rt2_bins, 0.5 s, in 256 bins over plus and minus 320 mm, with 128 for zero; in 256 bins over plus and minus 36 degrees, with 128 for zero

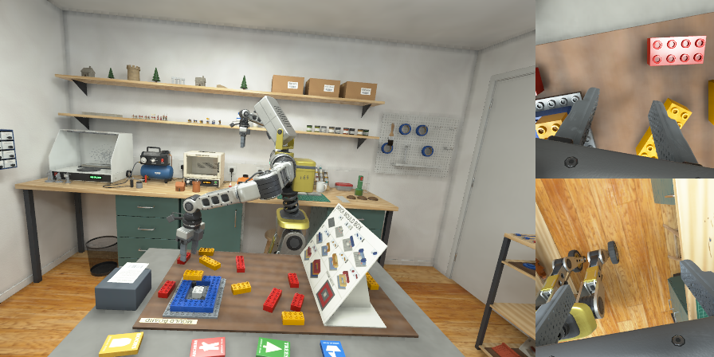R 297 -358 1283, 0 0 -100, 0 -100 0, 110. L 417 441 895, 9 -5 -99, -37 -93 1, 52. Base. Camera 157 1318 1379, -3 -98 -18, -100 1 7

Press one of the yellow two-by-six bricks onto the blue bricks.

0 128 128 128 128 128 128 0 105 112 127 134 144 88 134 128 128 128
